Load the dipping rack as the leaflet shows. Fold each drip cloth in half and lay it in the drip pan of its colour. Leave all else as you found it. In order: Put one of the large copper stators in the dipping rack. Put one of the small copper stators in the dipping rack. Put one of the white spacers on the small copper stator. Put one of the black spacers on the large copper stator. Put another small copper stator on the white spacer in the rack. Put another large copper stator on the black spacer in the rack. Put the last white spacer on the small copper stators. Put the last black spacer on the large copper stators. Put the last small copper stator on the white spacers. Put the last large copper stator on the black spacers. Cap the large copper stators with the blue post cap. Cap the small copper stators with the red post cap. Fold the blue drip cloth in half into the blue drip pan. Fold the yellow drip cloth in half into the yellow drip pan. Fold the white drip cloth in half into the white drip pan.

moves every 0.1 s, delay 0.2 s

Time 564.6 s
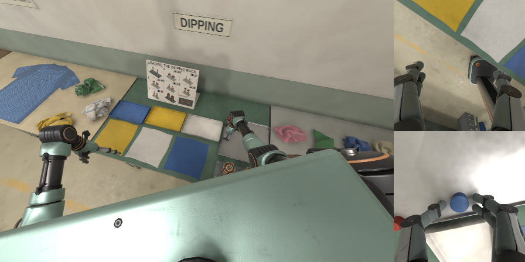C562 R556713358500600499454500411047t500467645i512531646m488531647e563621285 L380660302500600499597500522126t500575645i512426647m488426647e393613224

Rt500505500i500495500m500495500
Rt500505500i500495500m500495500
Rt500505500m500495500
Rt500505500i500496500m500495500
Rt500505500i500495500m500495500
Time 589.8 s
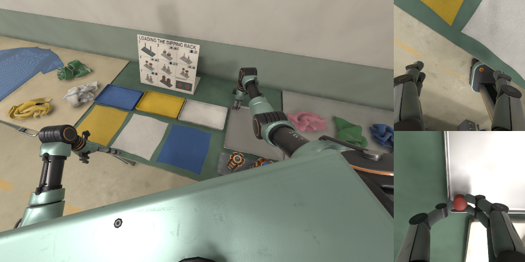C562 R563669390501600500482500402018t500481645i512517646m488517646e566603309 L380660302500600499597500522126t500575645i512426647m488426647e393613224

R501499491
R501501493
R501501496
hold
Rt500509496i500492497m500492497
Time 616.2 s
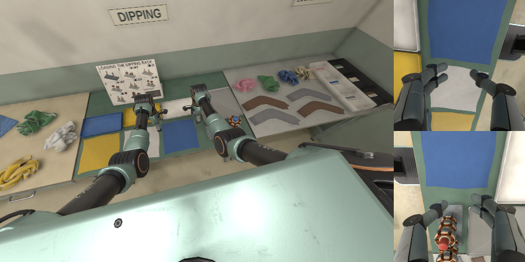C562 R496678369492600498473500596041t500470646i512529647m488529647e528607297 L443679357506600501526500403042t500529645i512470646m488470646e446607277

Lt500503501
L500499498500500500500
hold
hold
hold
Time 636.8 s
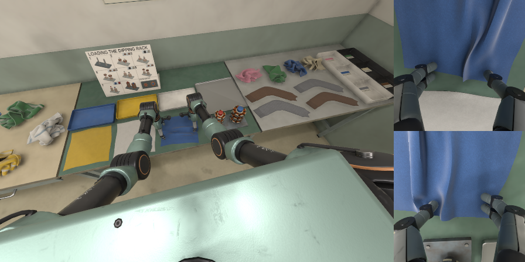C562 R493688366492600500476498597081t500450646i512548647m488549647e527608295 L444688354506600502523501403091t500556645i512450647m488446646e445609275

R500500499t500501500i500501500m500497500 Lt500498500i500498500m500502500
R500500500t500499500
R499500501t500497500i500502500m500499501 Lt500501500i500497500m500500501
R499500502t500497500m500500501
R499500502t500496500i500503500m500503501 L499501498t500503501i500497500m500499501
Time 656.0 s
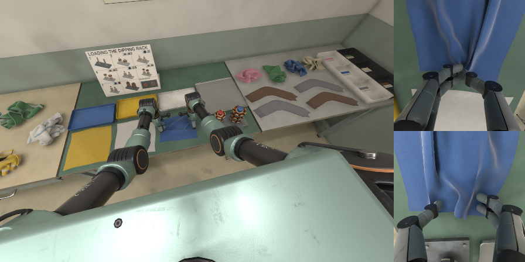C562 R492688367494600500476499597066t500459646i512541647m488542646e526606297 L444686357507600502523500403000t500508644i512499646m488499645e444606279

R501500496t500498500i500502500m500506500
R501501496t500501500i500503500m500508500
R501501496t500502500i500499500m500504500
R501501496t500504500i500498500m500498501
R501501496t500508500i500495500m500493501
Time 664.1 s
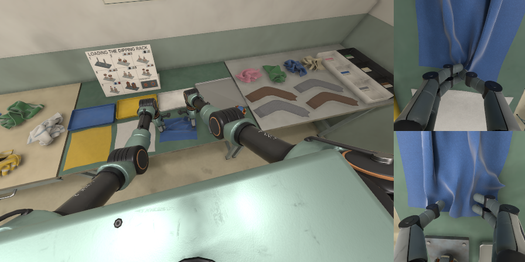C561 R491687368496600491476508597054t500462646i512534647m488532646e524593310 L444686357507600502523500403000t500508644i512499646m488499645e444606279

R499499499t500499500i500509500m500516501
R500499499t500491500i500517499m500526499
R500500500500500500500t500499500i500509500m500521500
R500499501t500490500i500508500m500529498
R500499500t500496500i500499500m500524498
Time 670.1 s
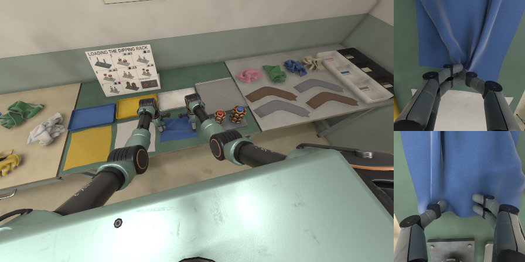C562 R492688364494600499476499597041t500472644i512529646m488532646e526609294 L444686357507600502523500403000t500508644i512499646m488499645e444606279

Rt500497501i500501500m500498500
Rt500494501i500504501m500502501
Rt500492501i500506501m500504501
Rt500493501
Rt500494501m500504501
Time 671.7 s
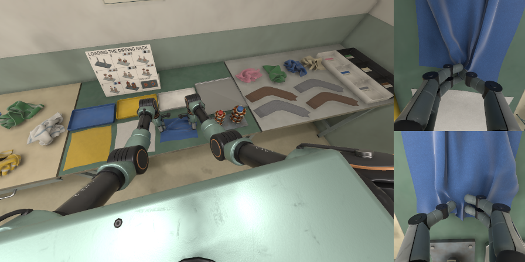C562 R492688364494600498476500597015t500484642i512517644m488517644e526609294 L444686357507600502523500403000t500508644i512499646m488499645e444606279

Rt500490503i500508502m500508502
Rt500490503m500508503
Rt500491502m500509503
Rt500492502m500508503
Rm500509502
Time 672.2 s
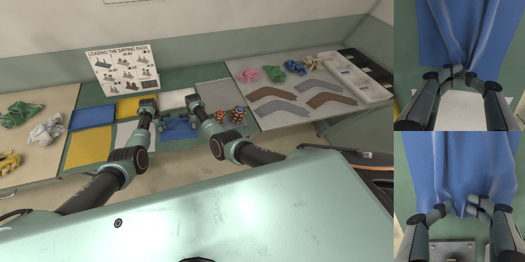C562 R492688364494600498476500597031t500475646i512524646m488521645e526609295 L444686357507600502523500403000t500508644i512499646m488499645e444606279

Rt500501500i500499500m500503501
Rt500508498i500496499m500498500
Rt500513496i500492498m500494499
Rt500515495i500490497m500492498
Rt500509498i500493499m500493499
Rt500503500i500497500
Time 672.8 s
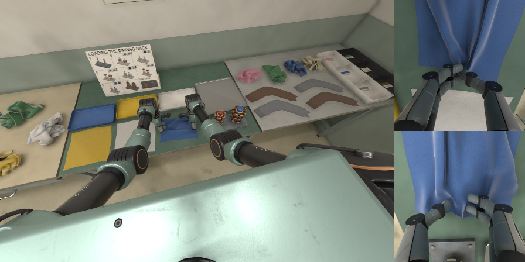C562 R492688364494600499476500597022t500481644i512520645m488519645e526609295 L444686357507600502523500403000t500508644i512499646m488499645e444606279

Rt500499501i500500501m500497500
Rt500498501i500501501
Rm500499501
Rt500498502
Rt500502500i500498500m500497500
R501499497t500508497i500493498m500492498
R501498497t500515493i500488496m500486495
R500497498t500516492i500487495m500485494
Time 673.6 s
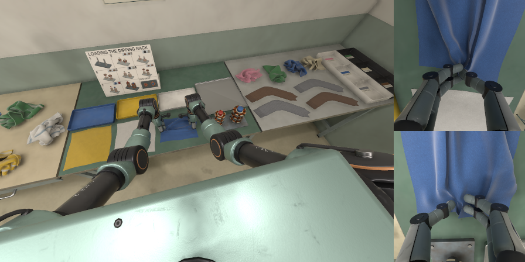C562 R492688364494600499476500597013t500485644i512516645m488515645e526609294 L444686357507600502523500403000t500508644i512499646m488499645e444606279

R500496500t500510496i500491497m500490496
Rt500504499i500497499m500493498
Rt500500502i500501502m500496500
Rt500499502i500502502
hold
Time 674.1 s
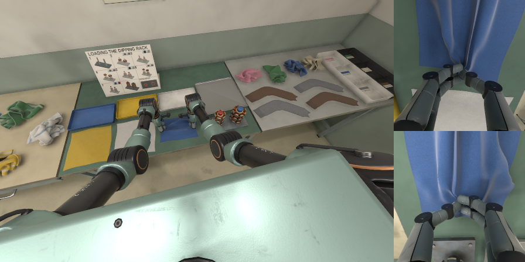C562 R492687363494600498476500597000t500495640i512505642m488508644e526609294 L444686357507600502523500403000t500508644i512499646m488499645e444606279

Rt500501501i500500501m500496499
Rt500505499i500497500m500494498
R500499499t500507498i500496499m500492497
Rt500516492i500488495m500484493
Rt500524484i500482490m500477488
Rt500524484m500476487
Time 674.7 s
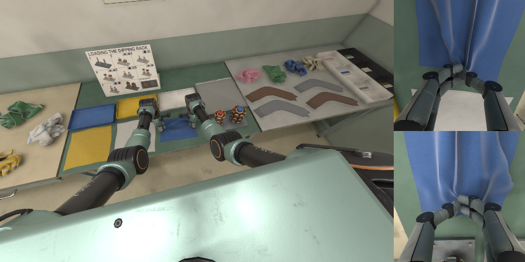C562 R492687363494600498476500597000t500496642i512503643m488507645e526609294 L444686357507600502523500403000t500508644i512499646m488499645e444606279

Ri500485492
Ri500489494
Rm500477488
hold
hold
Rm500476487
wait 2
R500498499 L500499499
R500497500 L500497499
R499495501t500520486 L501495499
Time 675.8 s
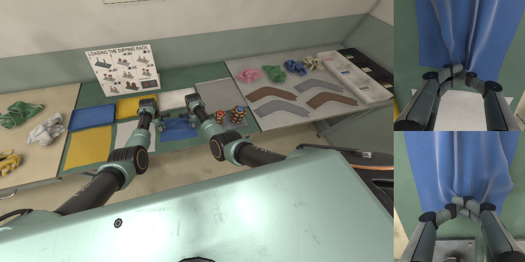C562 R492687363494600498476500597000t500500640i512495640m488506645e526609294 L444686357507600502523500403000t500508644i512499646m488499645e444606279

R499493503 L501493498
R499491504500500501500 L501491498
R499490503i500491495 L501490499
R500489503 L502490500
R499489503 L502490500
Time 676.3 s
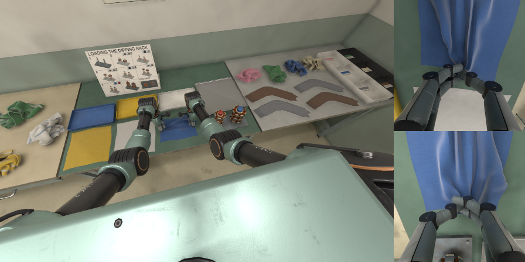C562 R491685365493600498476500597000t500501640i512495639m488506645e526608295 L444683357507600502523500403000t500508644i512499646m488499645e445607278

R499490503500500501500 L501491500
R499492503 L501491499
R499494502 L501493499
R499495501t500519487m500476487 L501495499
hold
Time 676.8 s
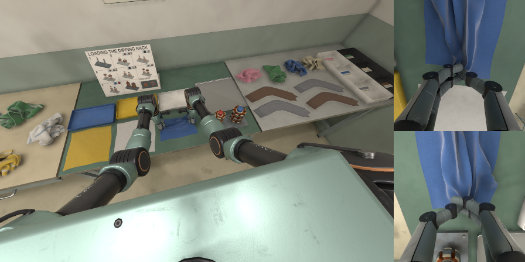C562 R491680367493600498476500597000t500501640i512494639m488505645e526607297 L445679357507600502523500403000t500508644i512499646m488499645e446607277

hold
Rt500520486i500491495
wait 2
R500498499m500475486 L499497499
R500496500 L499494500
R500492502 L499491502
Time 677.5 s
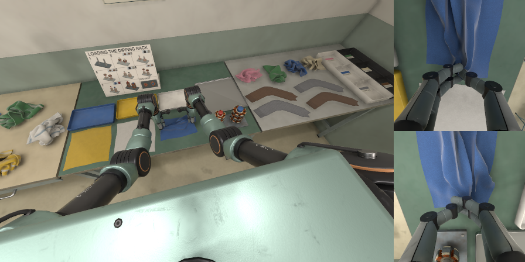C562 R490680367493600498476500597000t500502640i512493639m488505646e525606297 L445679357507600502523500403000t500508644i512499646m488499645e446607277

R500488505 L499488504
R500485507501500500500 L498485506501500501500
R500484508502500501500 L498484506
R500483507503500501500 L497484507502500501500
R500483508503500501500 L497484507503500501500
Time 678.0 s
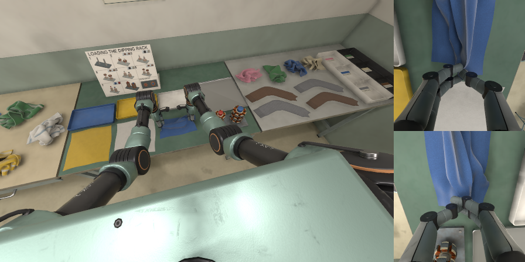C562 R490675370492600499476499597000t500502640i512493639m488505646e525605298 L444673360506600503523501403000t500508644i512499646m488499645e446606279

R499483508503500500500 L497485507504500501500
R500483509503500500500 L498485508503500500500
R499484509503500501500 L497485508503500500500
R499484509504500501500 L496484508503499501500
R499484509504500501500 L497484508504499501500
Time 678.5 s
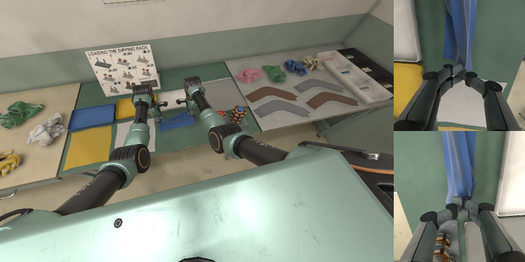C562 R490667375491600504476494597000t500502640i512492639m488505646e525604300 L442666365505600507523506403000t500508644i512499646m488499645e445604281

R499485509503500501500 L498484509504500501500
R499486509503500501500 L498485509503500501500
R498486510503501501500 L497485511503500501500
R498485511503501501500 L497487510503500501500
R498485511503500500500 L496486509503500501500
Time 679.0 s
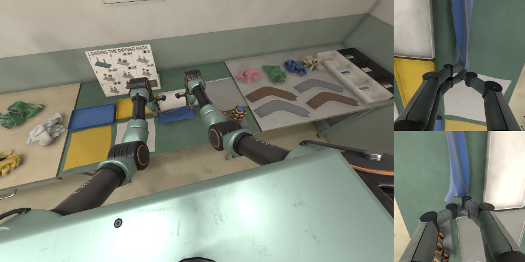C562 R489660381489599510476488596000t500502640i512492639m488505646e524602302 L441658370503599513524512404000t500508644i512499646m488500645e445602283

R499486509503500500500 L497487508503500501500
R499488507503500501500 L498489507
R499491505 L499491505502500500500
R500494503 L499494502
R501497501501500500500
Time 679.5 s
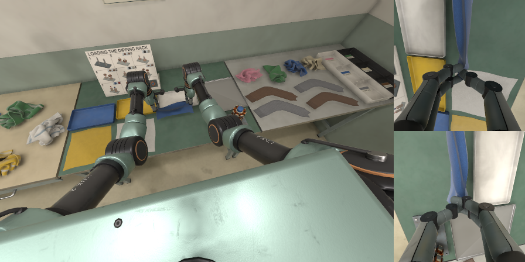C562 R488653386488598515477483596000t500502640i512492639m488505646e524599304 L439652375502598517523516404000t500508644i512499646m488500645e444599285

R501498499 L500498499
hold
hold
hold
hold
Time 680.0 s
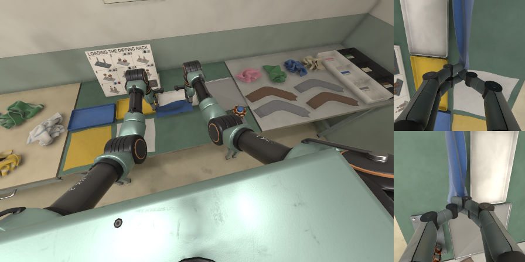C562 R488652387488598515477482596000t500502640i512492639m488505646e524599304 L439652376502598518523517404000t500508644i512499646m488500645e444599285

hold
hold
hold
hold
hold
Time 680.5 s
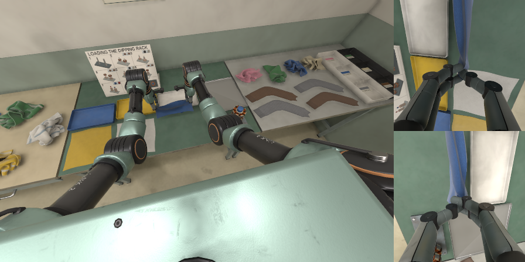C562 R488652387488598515477482596000t500502640i512492639m488505646e524599304 L439652376502598518523517404000t500508644i512499646m488500645e444599285

hold
hold
hold
hold
hold
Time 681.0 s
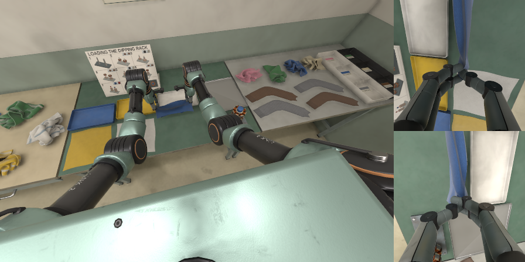C562 R488652387488598515477482596000t500502640i512492639m488505646e524599304 L439652376502598518523517404000t500508644i512499646m488500645e444599285

hold
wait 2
R500498501501500500500 L499498501502500501500
R499497504503500501500 L499497504503499501500
R498495508505501501500 L498495508505499501500
R497495512508501502500 L497494512508499502500
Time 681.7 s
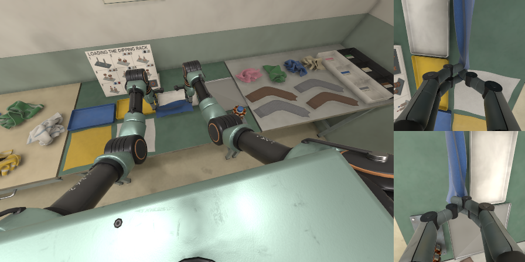C562 R487652388488598517477481595000t500502640i512492639m488505646e524598304 L439651377502598520524519405000t500508644i512499646m488500645e444599285

R495493516510501502500 L496493516510500503500
R495494518511501503500 L496493518511500503500m500522486
R494492520512501503500 L496492519512499503500
R495494518512500503500 L496493519512499503500
R495494516511500503500 L496494517511499503500
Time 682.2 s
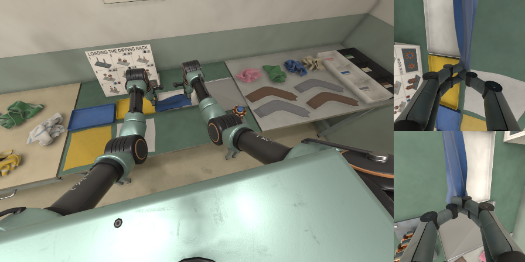C562 R485649398484593533480464591000t500502640i512492639m488505646e524598304 L436648386497593536524536410000t500508644i512499646m488500645e445599285

R497495514510501502500 L496495514510499502500
R498496511507501501500 L497497509507499501500
R498497506505500501500 L498498505505500501500
L499498502
R501499499
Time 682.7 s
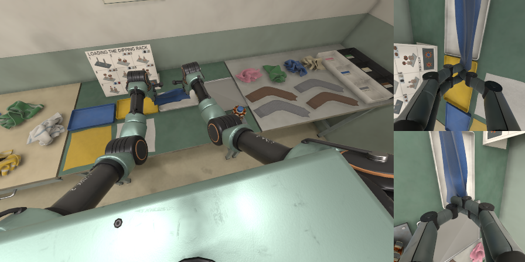C562 R483647405482587547482450585000t500502640i512492639m488505646e524598304 L435646393494587549523549416000t500508644i512499646m488500645e445600285

hold
hold
B500501500
B502506500
B504513500
B507521500
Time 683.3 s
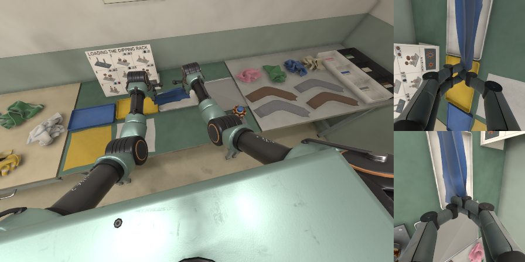C562 R483648405481586547482450585000t500502640i512492639m488505646e523599304 L435646394494586550523550417000t500508644i512499646m488500645e444600285

B509529500
B511536500
B512542500
B514548501
B516555501
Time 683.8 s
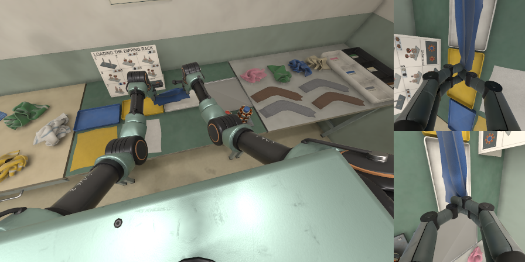C562 R483648406482586547482450585000t500502640i512492639m488505646e521598304 L434647394494586550523550417000t500508644i512499646m488500645e442600285

B518558501
B519562500
B520566500
B521570500
B521570501
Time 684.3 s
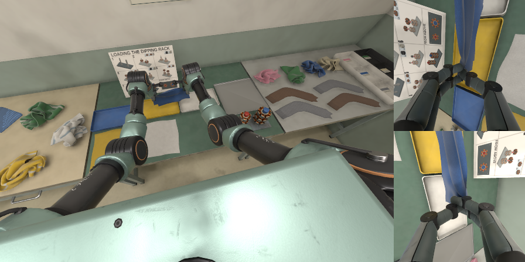C562 R483648406481586547482450585000t500502640i512492639m488505646e520599304 L434646394494586550523550417000t500508644i512499646m488500645e440600285

B522572501
B522573501
B522572501
B521569501
B520567500
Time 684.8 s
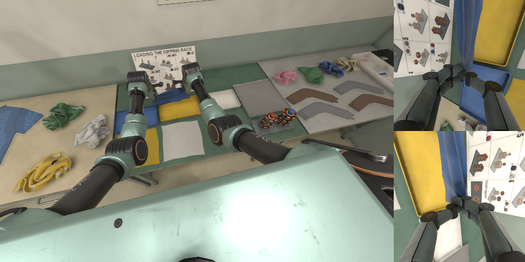C562 R483648405482586547482450585000t500502640i512492639m488505646e520599304 L435646394494586550523550417000t500508644i512499646m488500645e441600285

B519565500
B519562500
B518558501
B516551501
B514545501
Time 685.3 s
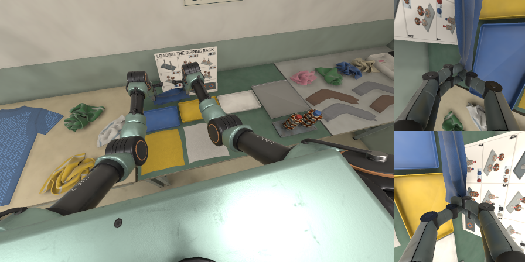C562 R483647405482586547482450585000t500502640i512492639m488505646e521599304 L435646394494586550523550417000t500508644i512499646m488500645e442600285

B512539500
B510534500
B507526500
B505518500
B503510500
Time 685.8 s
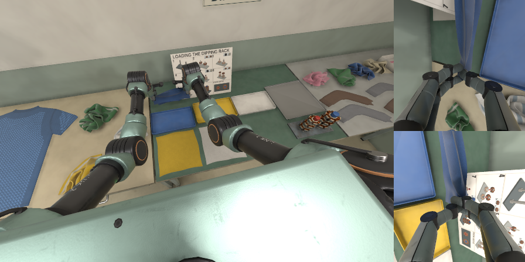C562 R483647405482586547482450585000t500502640i512492639m488505646e523599304 L435646394494586550523550417000t500508644i512499646m488500645e444600284

hold
hold
hold
hold
hold
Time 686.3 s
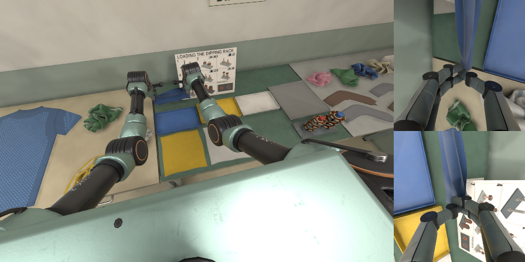C562 R483648405482586547482450585000t500502640i512492639m488505646e524599304 L435646394494586550523550417000t500508644i512499646m488500645e445600284

hold
hold
hold
hold
hold
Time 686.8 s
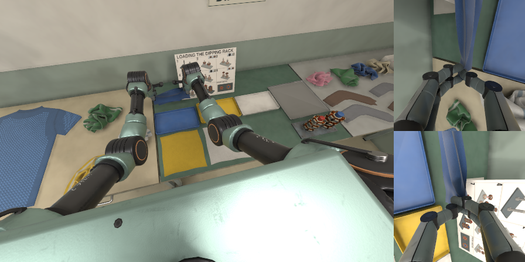C562 R483648405482586547482450585000t500502640i512492639m488505646e524599304 L435646394494586550523550417000t500508644i512499646m488500645e445600285

hold
hold
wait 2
R501500499 L500500499
R500502499 L500502499
R500506498501500500500 L499506498501500500500
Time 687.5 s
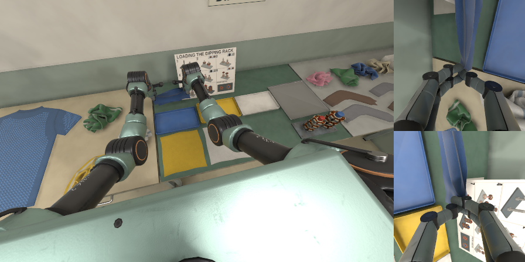C562 R483648405482586547482450585000t500502640i512492639m488505646e524599304 L435647394494586550523550417000t500508644i512499646m488500645e445600285

R500509498502500501500 L499509497502500501500
R500512497502500501500 L499512497503500501500
R500512498503501500500 L500512498
R500514497503501500500 L500514499502500500500
R499513498503500501500 L500514499503500501500
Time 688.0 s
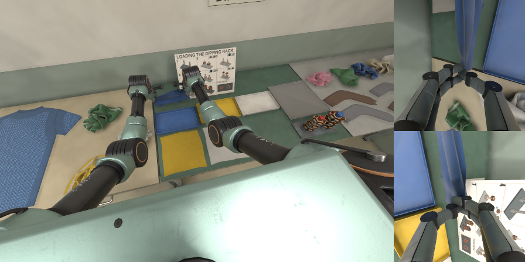C562 R483652405481585549483448584000t500502640i512492639m488505646e524600303 L434651394493585553523553418000t500508644i512499646m488500645e445602283

R499513498 L499513499503500501500
R500513498502500501500 L500513498503500501500
R500513498503500501500 L500513498
R500513497 L501513496502500500500
R501509494500500500500 L501509493500500500500t500469480
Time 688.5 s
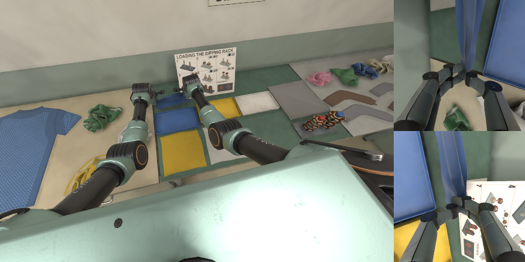C562 R482660405480583553484444581000t500502640i512492639m488505646e525602301 L434659394492582556522556420000t500508644i512499646m488500645e444604281

R503506489497500499500 L501506489497500499500
R503505486495500498500 L502504488495500499500
R504505485494500498500 L503505486495500499500
R503505486495500499500 L504505486495500499500
R503505487495499499500 L503505486495500499500
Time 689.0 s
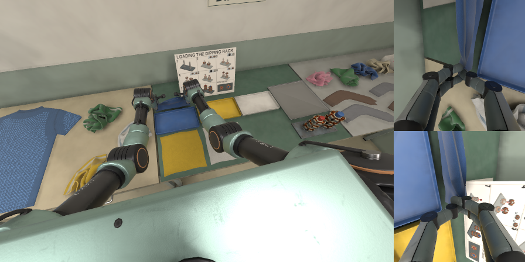C562 R483665401482585550483448583000t500502640i512492639m488505646e525604299 L434664390493585553523553418000t500508644i512499646m488500645e445606279

R503505487495499499500 L503505486495501499500
R504506486495500499500 L503506486494501498500
R504506486495500499500 L503506486494500498500
R504505486495500499500 L503505487495500499500
R504505486495499498500 L503505486495500499500
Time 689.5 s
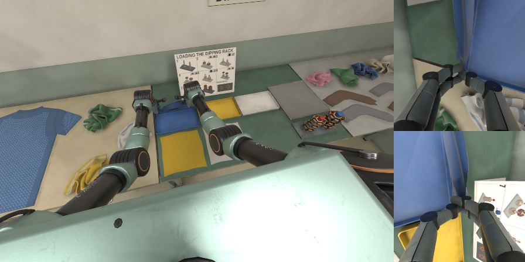C562 R484669394483589541481456588000t500502640i512492639m488505646e525606297 L436667383496590544523544413000t500508644i512499646m488500645e445607277

R503505486495499498500 L503505487495500499500
R503505486495500499500 L503506486495501499500
R503506487495500499500 L504506486495501499500
R503507487495500499500 L504506486495500499500
R503507488495499499500 L503507487495500499500
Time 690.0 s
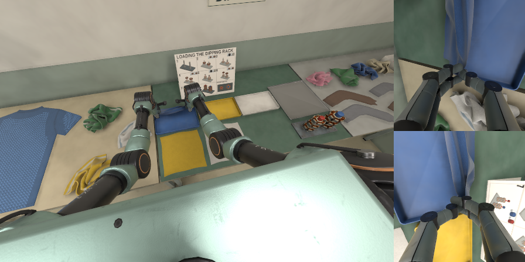C562 R486672388485593533480464591000t500502640i512492639m488505646e525608295 L437671376498593536523536410000t500508644i512499646m488500645e446609275

R503507488495500499500 L503508488495500499500
R504508487495500499500 L503508488495501498500
R504508487495500499500 L503507488495501498500
R504508488495499499500 L503508488495500499500
R503507488495499498500 L503508488495500499500
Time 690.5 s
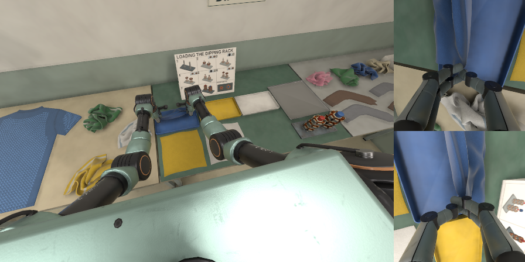C562 R488676381486596525479473594000t500502640i512492639m488505646e526609294 L439675370500596528523527407000t500508644i512499646m488500645e446610275

R503507488495500498500 L504508488495500499500
R503507488495500499500 L503507488496501499500
R503507487495500499500 L503507487495501499500
R503507487495499499500 L502506487495500499500
R503506487495499499500 L502506488495500499500
